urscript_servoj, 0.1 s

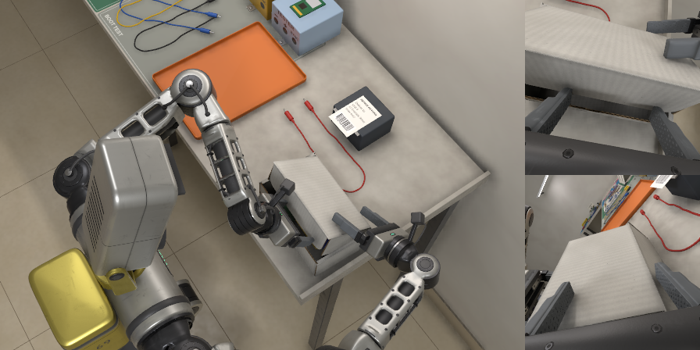R joints 63 29 -56 53 138 -84 -49, 538 -90 115, -17 96 -21, 79 1 -62, 105. L joints 104 9 -99 114 64 -88 107, 417 -35 120, 59 -1 -81, -1 -100 1, 100. Torso joints 383. Base. Camera 39 -503 1450, 25 40 -88, 85 -53 0
servoj([1.1000, 0.5132, -0.9773, 0.9231, 2.4039, -1.4705, -0.8543]) # right
rq_move(13) # right
servoj([1.8082, 0.1516, -1.7294, 1.9877, 1.1248, -1.5274, 1.8698]) # left
rq_move(24) # left
set_torso([0.383])
set_base([0.000, 0.000, 0.0000])

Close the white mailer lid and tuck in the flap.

servoj([1.1054, 0.5221, -0.9866, 0.9509, 2.3586, -1.4738, -0.9052]) # right
servoj([1.7949, 0.1512, -1.7322, 1.9726, 1.1333, -1.5195, 1.8548]) # left
